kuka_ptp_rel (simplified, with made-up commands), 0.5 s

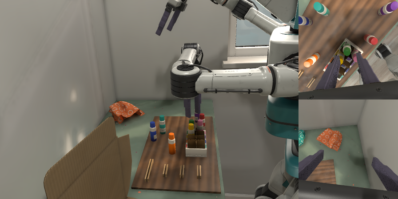R joints 118 26 -83 60 -94 95 -146, 641 -210 441, 50 0 -87, 0 -100 0, 128. L joints 91 23 -86 102 -88 94 -129, 416 53 143, -2 0 -100, -47 -88 1, 43. Torso joints 352. Base. Camera 95 1050 631, 43 -82 -37, -90 -44 -7

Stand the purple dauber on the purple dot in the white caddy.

R: PTP_REL {A1 0.03, A2 -0.04, A3 0.00, A4 0.05, A5 0.00, A6 0.03, A7 0.07}
L: PTP_REL {A1 0.33, A2 -22.15, A3 -0.89, A4 -22.97, A5 -1.42, A6 -0.82, A7 -0.89}
L: GRIP(44.5)
